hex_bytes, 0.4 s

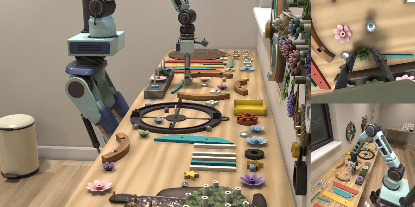R 133 541 2191, 0 100 1, -9 1 -100, 60. Base. Camera 1368, -1 29 96, 100 3 0

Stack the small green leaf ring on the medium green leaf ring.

7FD7FC8067F5809800A8A800800800
